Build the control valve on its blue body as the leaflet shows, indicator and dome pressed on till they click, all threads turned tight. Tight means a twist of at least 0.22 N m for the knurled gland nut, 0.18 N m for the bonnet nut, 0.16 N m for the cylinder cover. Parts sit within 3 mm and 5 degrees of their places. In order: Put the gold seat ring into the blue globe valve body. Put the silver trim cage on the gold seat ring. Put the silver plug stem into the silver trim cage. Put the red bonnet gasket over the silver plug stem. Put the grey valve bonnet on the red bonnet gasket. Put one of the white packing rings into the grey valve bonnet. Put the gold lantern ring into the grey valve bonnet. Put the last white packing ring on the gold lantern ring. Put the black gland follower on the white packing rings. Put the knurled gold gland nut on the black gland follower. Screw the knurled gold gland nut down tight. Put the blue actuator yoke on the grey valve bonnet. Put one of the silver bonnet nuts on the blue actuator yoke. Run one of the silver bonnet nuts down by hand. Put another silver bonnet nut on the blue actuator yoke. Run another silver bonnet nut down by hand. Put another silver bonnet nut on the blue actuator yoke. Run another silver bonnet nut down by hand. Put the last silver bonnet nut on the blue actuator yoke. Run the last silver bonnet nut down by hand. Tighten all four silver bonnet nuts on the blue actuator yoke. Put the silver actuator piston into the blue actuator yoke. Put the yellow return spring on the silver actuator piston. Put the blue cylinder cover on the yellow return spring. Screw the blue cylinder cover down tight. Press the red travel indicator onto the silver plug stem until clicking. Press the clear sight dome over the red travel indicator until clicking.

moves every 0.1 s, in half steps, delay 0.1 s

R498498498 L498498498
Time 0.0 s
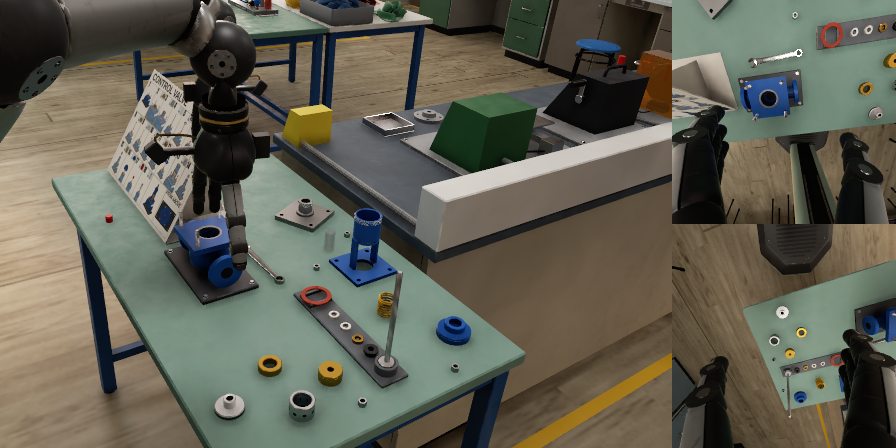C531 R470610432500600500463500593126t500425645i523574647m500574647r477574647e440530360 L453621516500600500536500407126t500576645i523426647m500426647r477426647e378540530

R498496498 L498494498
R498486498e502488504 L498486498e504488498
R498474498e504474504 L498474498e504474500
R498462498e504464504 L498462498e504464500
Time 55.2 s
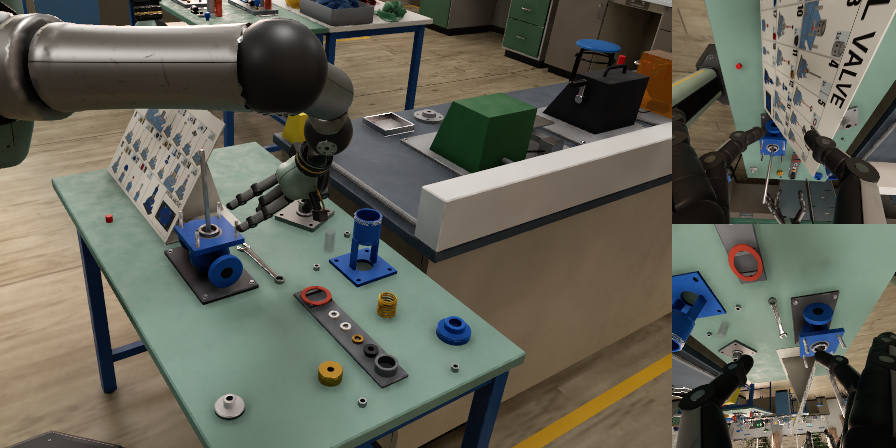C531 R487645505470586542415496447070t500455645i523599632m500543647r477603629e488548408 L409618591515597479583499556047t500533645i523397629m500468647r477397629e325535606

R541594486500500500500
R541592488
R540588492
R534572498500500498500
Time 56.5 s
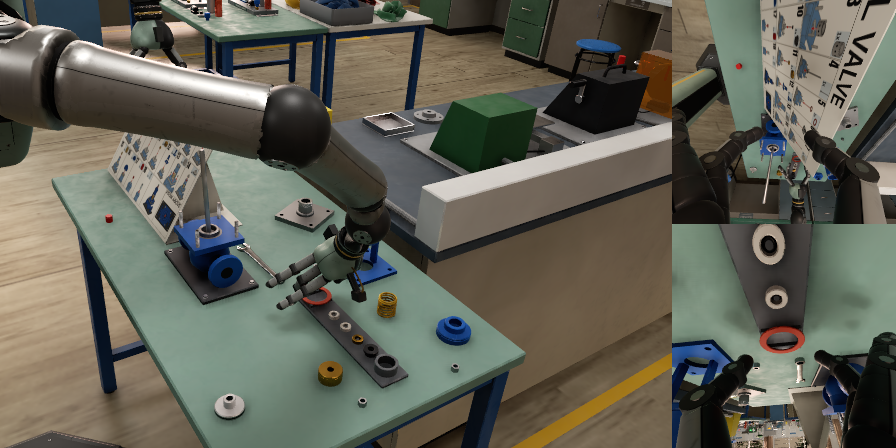C531 R504680502469586541417497444070t500455645i523599632m500543647r477603629e490569422 L409618591515597479583499556047t500533645i523397629m500468647r477397629e325535606

R494532508
R496532506
R498522504
R498512498
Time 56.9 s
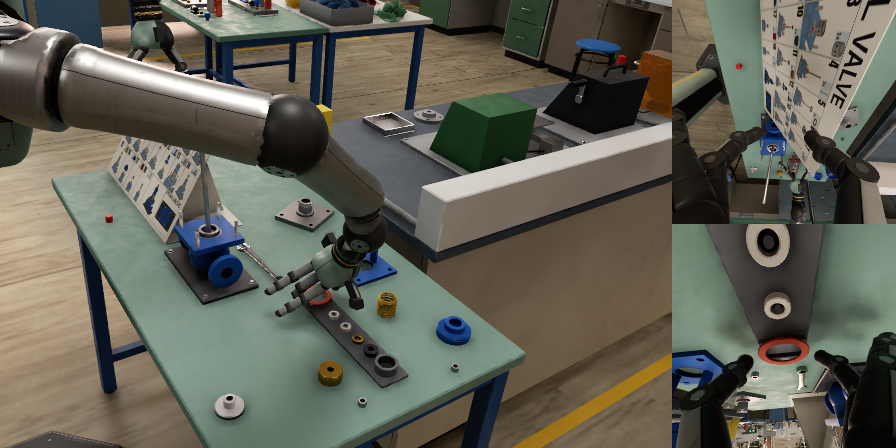C531 R503686504469586541417497444070t500455645i523599632m500543647r477603629e489573424 L409619591515597479583499556047t500533645i523397629m500468647r477397629e325535606

R498506498
hold
hold
R500498498498500500500
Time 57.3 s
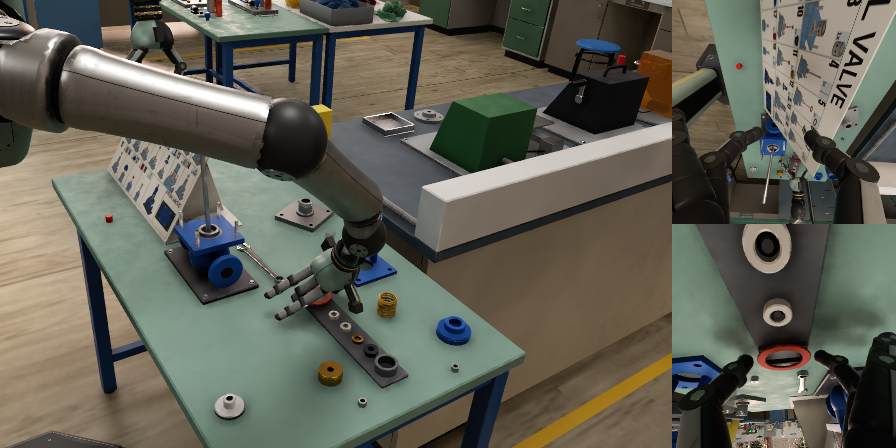C531 R503688504469586541417497444070t500455645i523599632m500543647r477603629e489574425 L409618591515597479583499556047t500533645i523397629m500468647r477397629e325535606

hold
R498498498500500500500
R498498498t500502500i500503497m500498500
Rt500505500m500495500
hold
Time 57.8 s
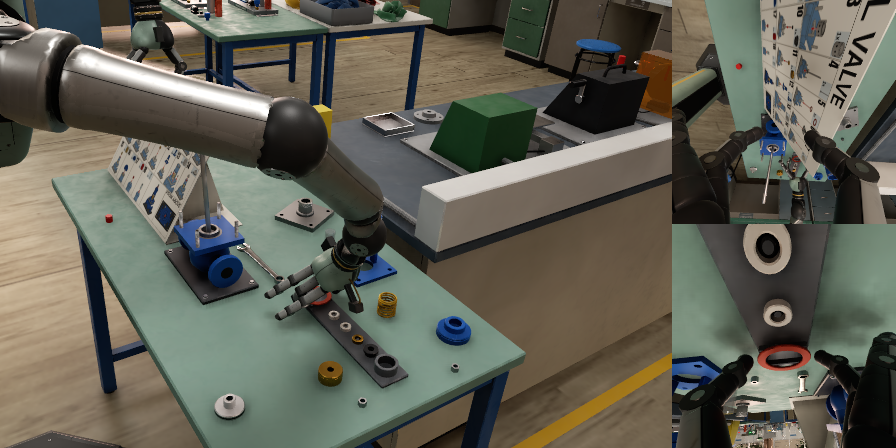C531 R503688504469586541417496444070t500455645i523599632m500543647r477603629e489574425 L409618591515597479583499556047t500533645i523397629m500468647r477397629e325535606

Rt500505500m500495500
Rt500505500m500495500
Rt500505500m500495500
Rt500501500m500499500
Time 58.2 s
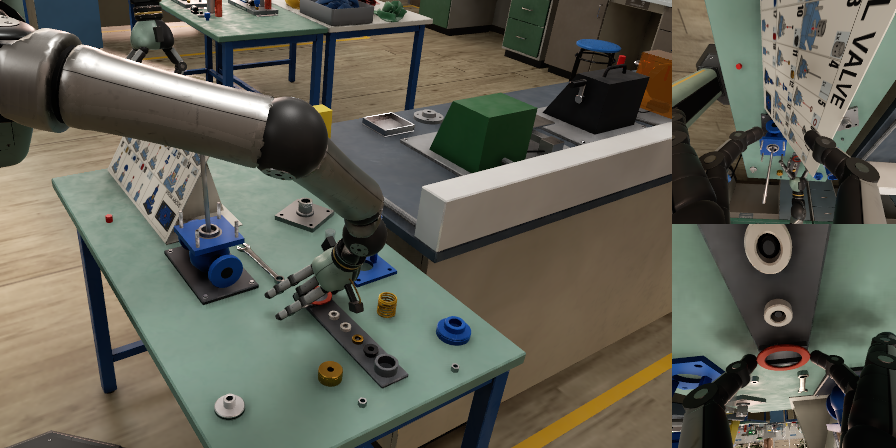C531 R503688504469586541417496444059t500460645i523599633m500537647r477603629e489574425 L409618591515597479583499556047t500533645i523397629m500468647r477397629e325535606

Rt500503500i500503498m500495500r500498502
Ri500501499m500495499r500496504
Ri500499500m500494499r500495504
Ri500498502
Rt500504500i500495504r500497502
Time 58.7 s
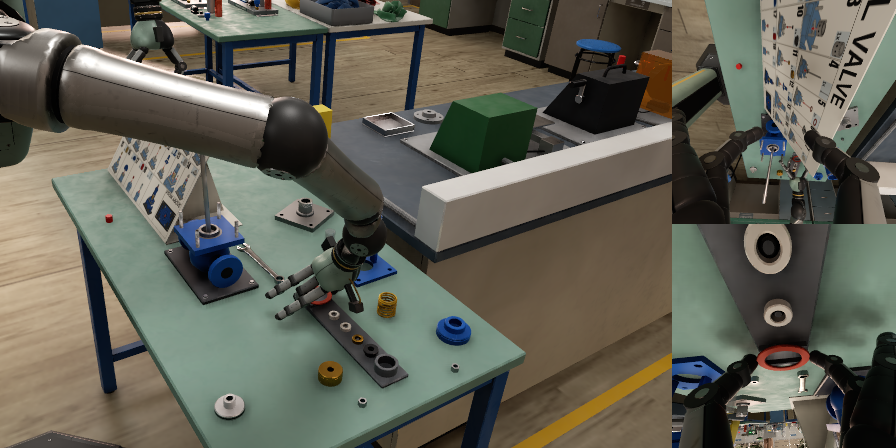C531 R503688504469586541417496444058t500461645i523598633m500536646r477598633e489574425 L409618591515597479583499556047t500533645i523397629m500468647r477397629e325535606

Ri500494504r500495503
Ri500497503r500495504
R498494498i500497502
R498488498
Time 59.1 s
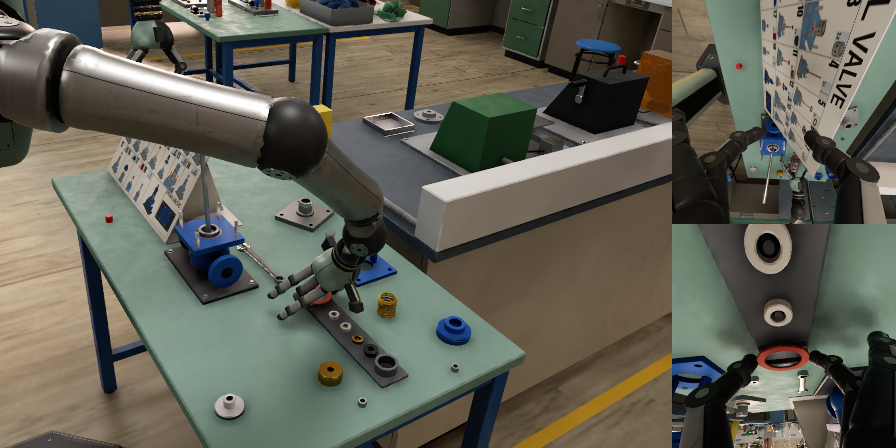C531 R503688504469586541417496444058t500461645i523594636m500536646r477594636e489574425 L409618591515597479583499556047t500533645i523397629m500468647r477397629e325535606

R498480500
R498474500
R500476498
R500484498
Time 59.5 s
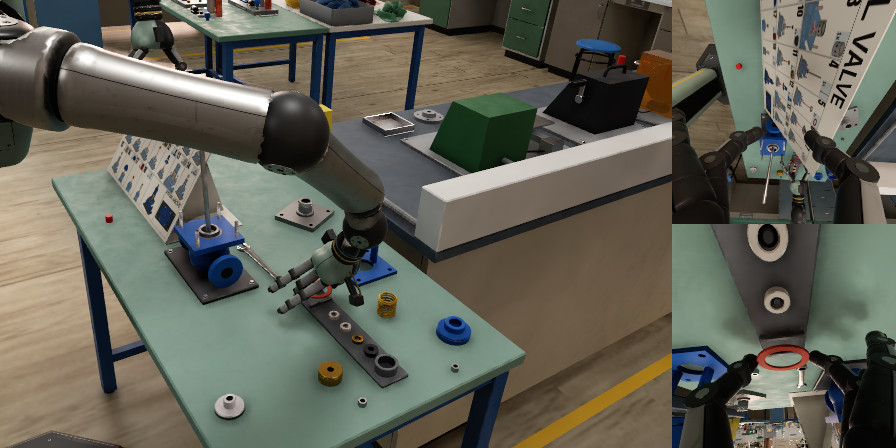C531 R503683504469586541417497444058t500461645i523592637m500537646r477592637e490572424 L409618591515597479583499556047t500533645i523397629m500468647r477397629e325535606

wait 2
R498498498
hold
R496494500
R482472505
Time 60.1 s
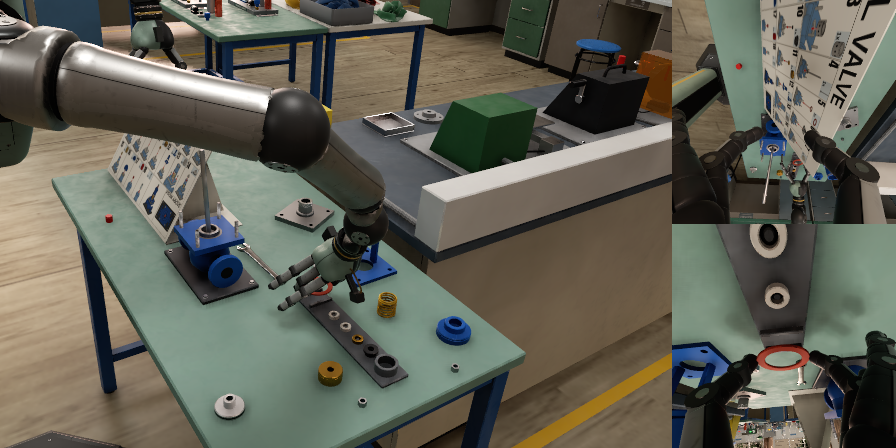C531 R503682504469586541417496444058t500461645i523592637m500537646r477592637e490571423 L409618591515597479583499556047t500533645i523397629m500468647r477397629e325535606

R465446510
R457430514e503458480
R453424514e503454482
R449418514e501454480
